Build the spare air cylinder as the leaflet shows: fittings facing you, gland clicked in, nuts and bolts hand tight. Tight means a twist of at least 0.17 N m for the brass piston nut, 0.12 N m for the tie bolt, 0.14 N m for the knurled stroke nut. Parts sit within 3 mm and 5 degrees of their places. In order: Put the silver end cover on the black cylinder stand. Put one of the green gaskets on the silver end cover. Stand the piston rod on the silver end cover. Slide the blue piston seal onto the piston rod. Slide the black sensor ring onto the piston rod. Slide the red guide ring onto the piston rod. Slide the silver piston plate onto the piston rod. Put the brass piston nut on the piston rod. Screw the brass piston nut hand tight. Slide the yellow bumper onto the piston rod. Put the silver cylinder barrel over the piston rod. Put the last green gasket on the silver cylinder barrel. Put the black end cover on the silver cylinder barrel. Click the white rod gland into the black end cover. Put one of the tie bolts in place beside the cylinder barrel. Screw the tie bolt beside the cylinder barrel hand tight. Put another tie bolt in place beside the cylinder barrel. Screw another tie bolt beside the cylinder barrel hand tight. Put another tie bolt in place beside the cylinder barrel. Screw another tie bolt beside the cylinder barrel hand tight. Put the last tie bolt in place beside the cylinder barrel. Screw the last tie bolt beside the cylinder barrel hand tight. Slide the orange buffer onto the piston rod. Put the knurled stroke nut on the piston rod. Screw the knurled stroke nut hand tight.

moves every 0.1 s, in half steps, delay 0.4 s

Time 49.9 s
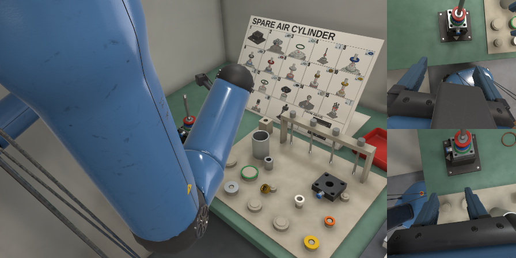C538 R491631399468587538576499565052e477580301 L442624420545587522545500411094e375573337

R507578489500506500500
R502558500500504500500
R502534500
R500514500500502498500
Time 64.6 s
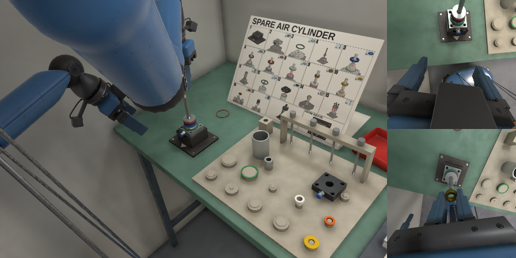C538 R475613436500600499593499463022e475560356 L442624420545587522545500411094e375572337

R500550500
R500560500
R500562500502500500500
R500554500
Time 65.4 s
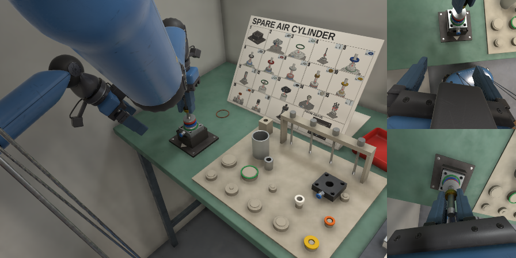C538 R475632435500600500593499463022e475560357 L442624420545587522545500411094e375572337

hold
hold
R498504500500550500500
R498504500500600500500
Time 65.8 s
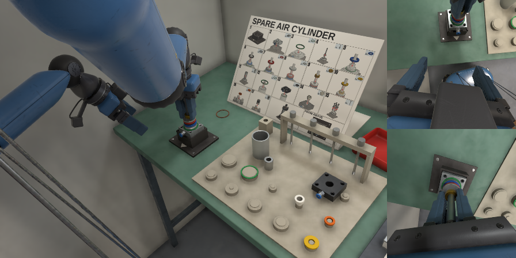C538 R475636436500600500593500463022e475559358 L442624420545586523545500411094e375572337

R498504500500616500500
R498504500500618500500
R500504502500618500500
R500504502500618500500
R500504502500620500500
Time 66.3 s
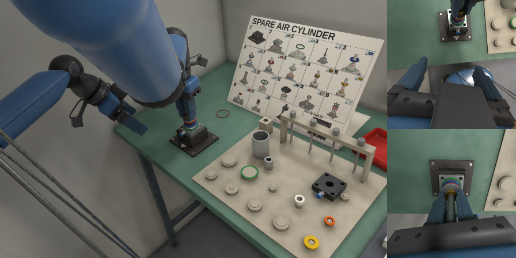C538 R474636436500600500566500425022e475559358 L442624420545587523545500411094e375572337

R500504500500620500500
R502504500500618500500
R502504500500618502500
R502504500500620500500
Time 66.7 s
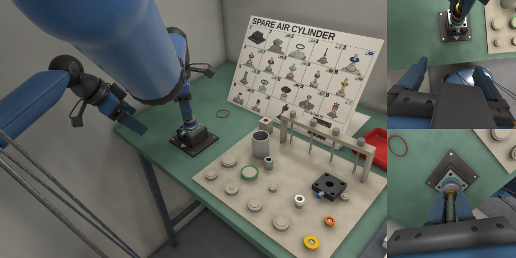C538 R474636436500600500483500401022e475558359 L442624420545587523545500411094e375572337

R502504498500620500500
R502504498500618500500
R502504498500618502500
R502504498500620502500
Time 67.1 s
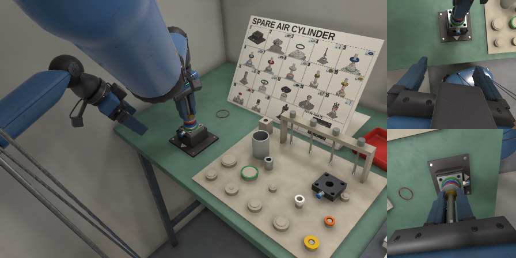C538 R475636437500600500413500451022e475558359 L442624420545587522545500411094e375572337

R502504496500620500500
R502504496500618500500
R500504496500618502500
R500504496500618502500
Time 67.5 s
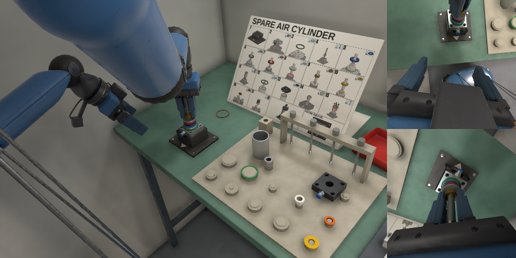C538 R475636437500600501407500537022e476558359 L442624420545587522545500411094e375572337

R500504496500620500500
R498504496500620500500
R498504496500618502500
R498504498500618502500
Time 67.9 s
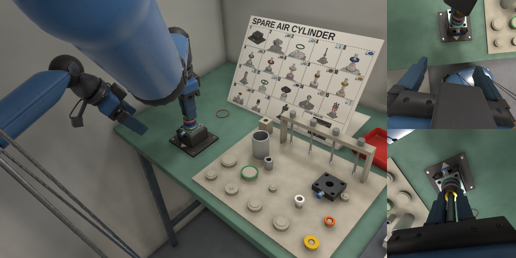C538 R476636436500600501470499595022e476559358 L442624420545587522545500411094e375572337

R498504498500610500514
R498504498500570500507
hold
hold
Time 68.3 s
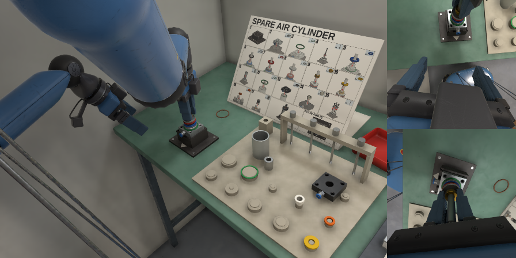C538 R476636436500600501556500583022e476559358 L442624420545587522545500411094e375572337

R500500500500492500500
R500498500500452500500
R498496500500408500500
R498494502500388500500
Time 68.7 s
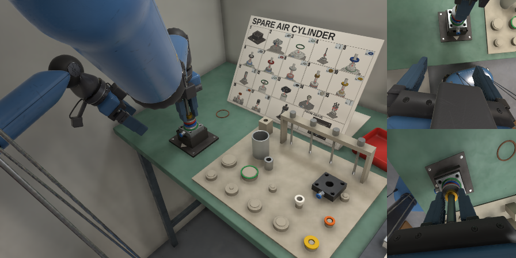C538 R475637436500600500584500553029e476559358 L442624420545587522545500411094e375573337

R498494502500382500500
R498498502500382500500
R498500500500382500500
R500500500500382500500
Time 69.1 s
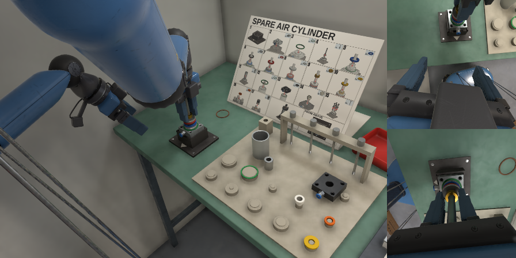C538 R475636436500600500551500586029e475559358 L442624420545587522545500411094e375573337

R500500500500382500500
R500500500500384500500
R500498500500384500500
R500498500500384500500
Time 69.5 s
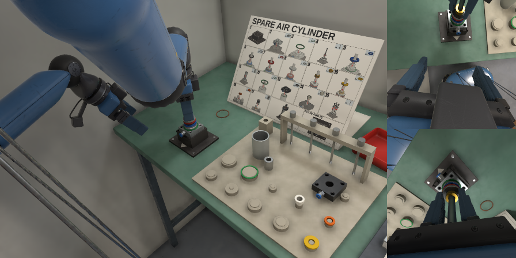C538 R475636436500600501465500594029e475559358 L442624420545587522545500411094e375573337

R500500500500382500500
R500500498500382500500
R500500500500384500500
R500500500500384500500
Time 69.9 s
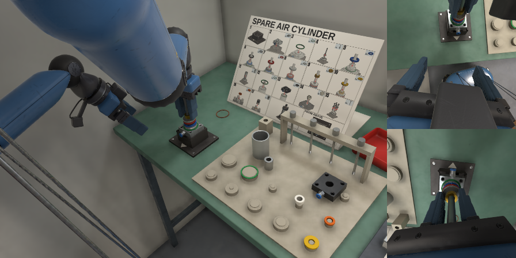C538 R475636436500600500409500542029e476559358 L442624420545587522545500411094e375573337

R500498500500382500500
R500498500500382500500
R500500500500384500500
R500500500500382500500
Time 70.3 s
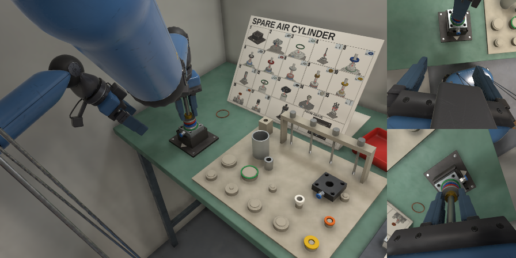C538 R475636436499600500415499447029e476558358 L442624420545587522545500411094e375572337

R500500500502382500500
R500500500502384500500
R500500498500384500500
R500498500500382500500
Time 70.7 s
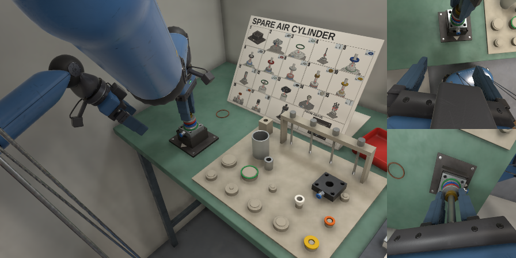C538 R475636436500600499488499401029e476558359 L442624420545587522545500411094e375573337

R500498500500390500489
R500500500500432500500
R500500500500476500500
hold
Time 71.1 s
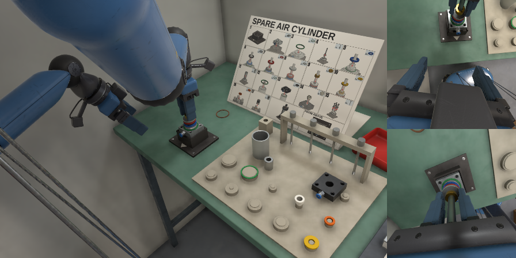C538 R475636436500600500570500428029e475558358 L442624420545587522545500411094e375572337

hold
hold
R500500500500508500500
R500502500500550500494
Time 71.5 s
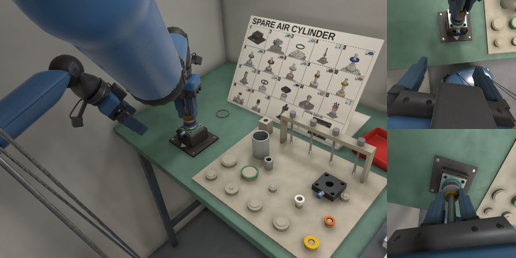C538 R475636436500600500593500463024e475558359 L442624420545587522545500411094e375573337

R500504500500594500500
R500506500500614500500
R500506500500618500500
R500506498500618500500
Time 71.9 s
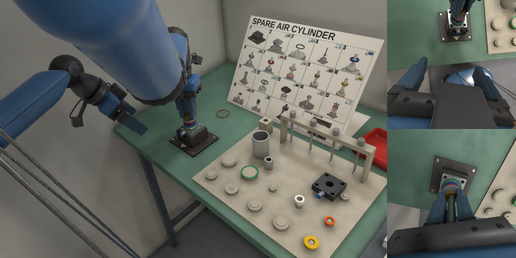C538 R475636436500600500590500456023e475558359 L442624420545587522545500411094e375572337

R500506498500618500500
R500506498498618500500
R500506498498618500500
R500506498500618500500
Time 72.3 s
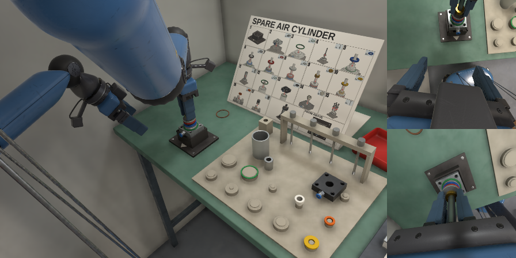C538 R475636436500600500527500404023e475558358 L442624420545587523545500411094e375572337

R500506498500618500500
R500506498498618500500
R500506498498620500500
R500506498500618500500
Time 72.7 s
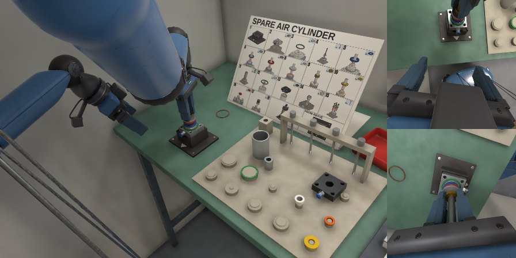C538 R475636436500600500442500418023e475558358 L442624420545587522545500411094e375572337

R500506498500618500500
R500506498500618502500
R500506498500618502500
R500506498500618500500
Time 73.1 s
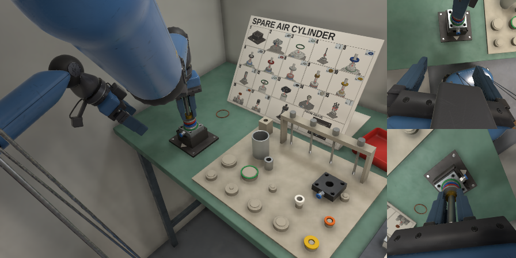C538 R475636436500600500400500494023e475558358 L442624420545587522545500411094e375572337

R500506498498618500500
R500506498500618500500
R500506498500618500500
R500506500500618500500
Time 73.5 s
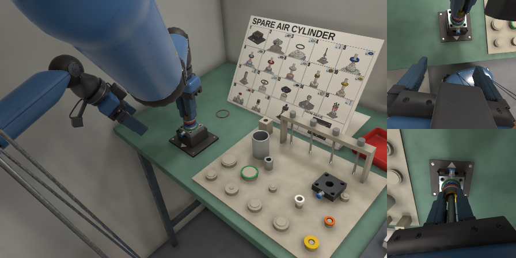C538 R475636436500600501432499574023e476559358 L442624420545587522545500411094e375572337

R500506500500618500500
R500506500500618500500
R500506500500610500514
R500506500500570500507
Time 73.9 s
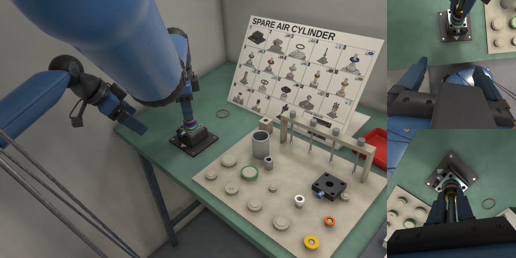C538 R475636436500600500515500599023e475558358 L442624420545587522545500411094e375572337

hold
R500504500500504500500
R500500500
hold
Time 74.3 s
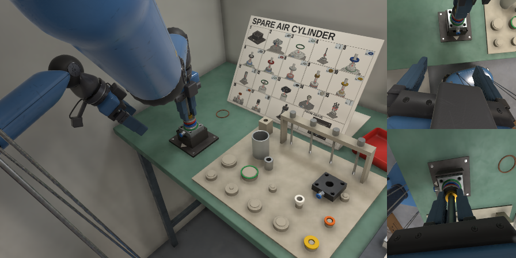C538 R475636436500600500578500562023e475558359 L442624420545587523545500411094e375572337

hold
hold
hold
hold
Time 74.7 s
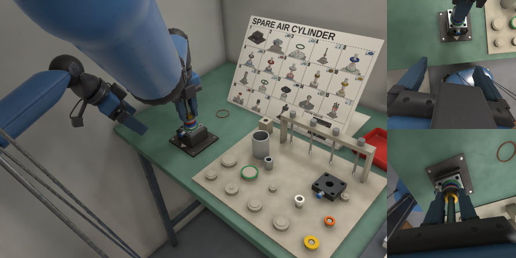C538 R475637436500600500585500553030e475558359 L442624420545587522545500411094e375573337

R500500500500450500500
R500500500500402500500
R500498500500384500500
R500498498500384500500
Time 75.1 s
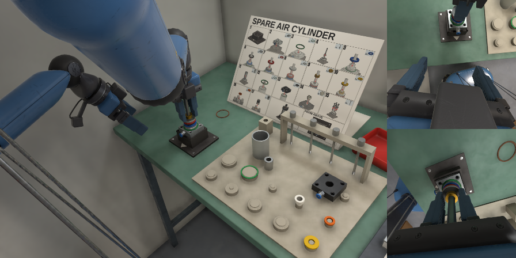C538 R475637436500600500585500553030e475558359 L442624420545587522545500411094e375573337

R500500498500384500500
R500500500500382500500
R500498500500382500500
R500498500500384500500
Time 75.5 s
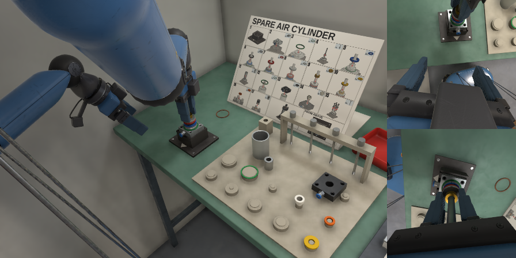C538 R475636436500600500520500598030e475559358 L442624420545587522545500411094e375572337

R500500500498382500500
R500500500498382500500
R500498500500384500500
R500498500500384500500
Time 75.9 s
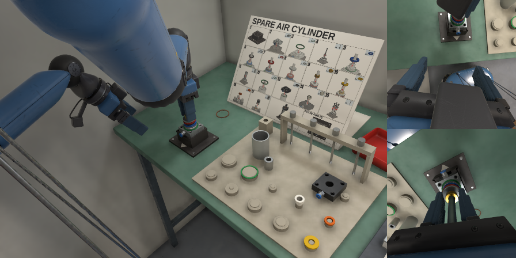C538 R475636436500600501437500577030e475559358 L442624420545587522545500411094e375573337

R500498500500382500500
R500498500500382500500
R500500498500384500500
R500500500500382500500
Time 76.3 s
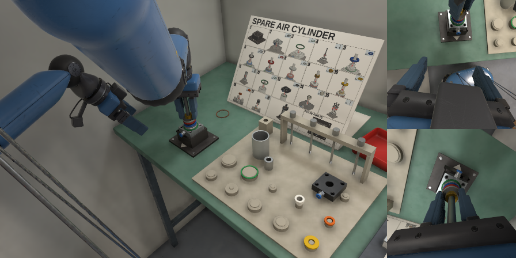C538 R475636436500600500400500500030e476558359 L442624420545587522545500411094e375573337

R500498500500382500500
R500498500500384500500
R500500500500384500500
R500498500500382500500
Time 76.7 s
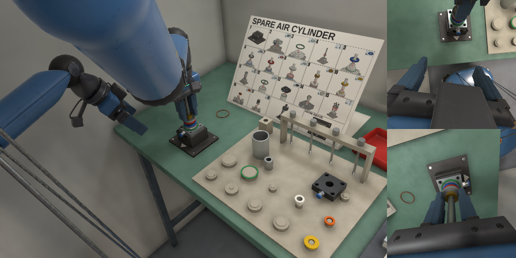C538 R475636436500600500438500422030e476558359 L442624420545587522545500411094e375573337

R500498500500382500500
R500500500500382500500
R500500500500384500500
R500498500500390500489
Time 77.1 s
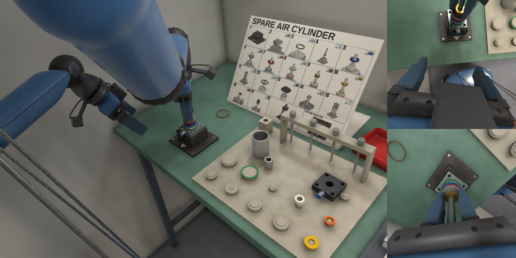C538 R475636436500600500521500402030e475558359 L442624420545587522545500411094e375573337

R500498500500432500500
R500500498500476500500
hold
hold
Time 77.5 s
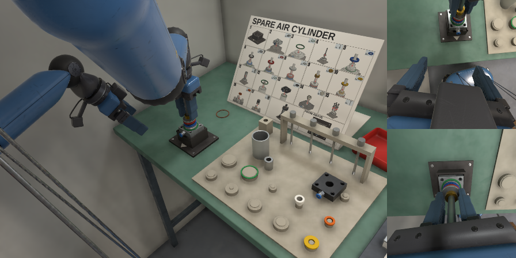C538 R475636436501600500588499453030e475558359 L442624420545587522545500411094e375572337

hold
R500500500500508500500
R500502500500550500494
R500504500500594500500
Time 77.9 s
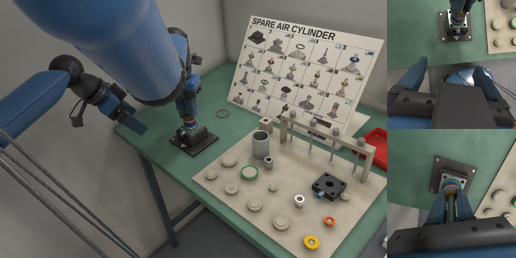C538 R475636436501600500593499463023e475559358 L442624420545587522545500411094e375573337

R500504500500614500500
R500504500500618500500
R500504500500618500500
R500504500500618500500
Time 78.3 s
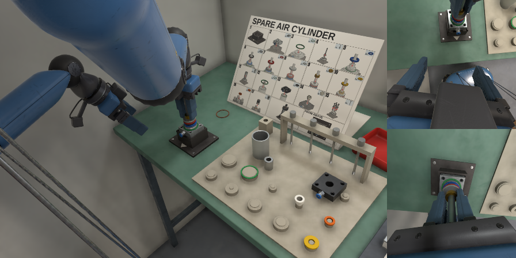C538 R475636436501600500580499441023e475558359 L442624420545587522545500411094e375572337

R500504498500618500500
R500504498500618500500
R500504498500620500500
R500504498500620500500
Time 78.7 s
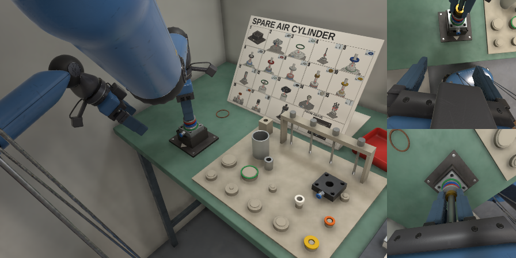C538 R475636436500600499494499400023e475558359 L442624420545587522545500411094e375572337

R500504498500618500500
R500504498500618500500
R500504498500618500500
R498504498500618500500
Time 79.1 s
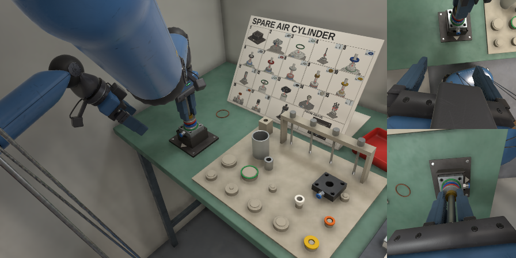C538 R475636436500600500418500442023e476558359 L442624420545587522545500411094e375572337

R498504498500618500500
R498504498500618502500
R498506498500618502500
R498504498500618500500
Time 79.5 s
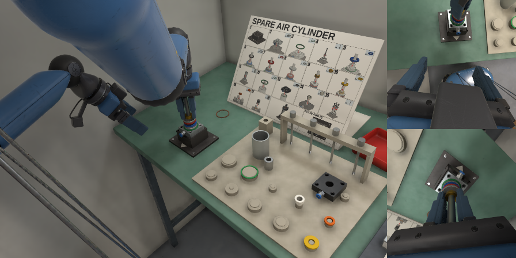C538 R475636436500600500401500516023e476558358 L442624420545587522545500411094e375572337

R498504498500618500500
R498506500500620502500
R498506500500618502500
R498504500500618500500
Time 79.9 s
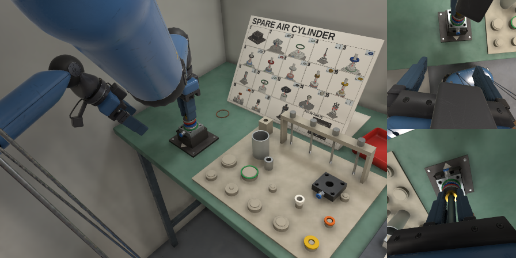C538 R475636436500600501450500587023e476559358 L442624420545587522545500411094e375572337

R498504500500618500500
R498504500500610500514
R498504500500570500507
hold
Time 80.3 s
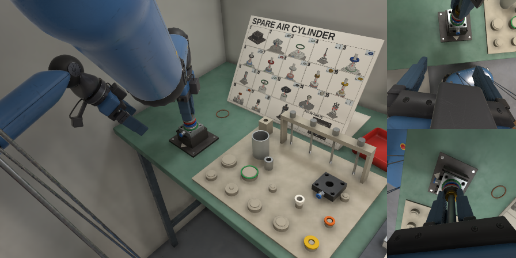C538 R475636436500600500546499589023e475558358 L442624420545587523545500411094e375572337

R500502500
hold
hold
R500500500500492500500
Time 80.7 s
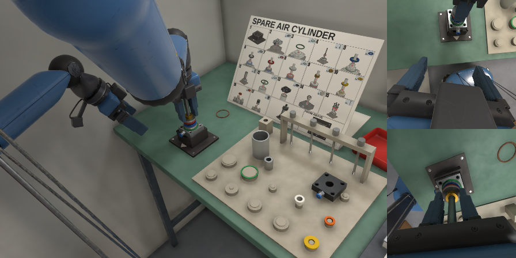C538 R475637436501600500585500553036e475558359 L442624420545587522545500411094e375573337

R500500500500452500500
R500498500500408500500
R500498500500386500500
R500498500500382502500
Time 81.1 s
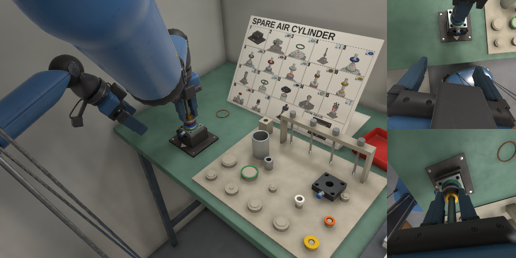C538 R475637436501600500583500555030e475558359 L442624420545587522545500411094e375573337

R500500500500382502500
R500500498500384500500
R500498498500384500500
R500498500500382500500
